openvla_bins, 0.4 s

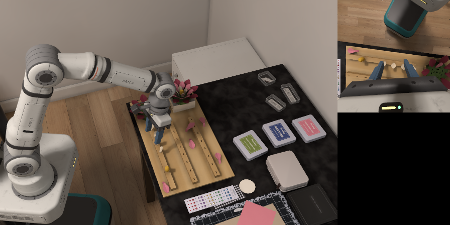R -56 78 1468, -17 73 66, -51 -64 58, 56. Base. Camera 1258, -2 -65 -76

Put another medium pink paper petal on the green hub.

149 193 82 142 158 127 130 128 128 128
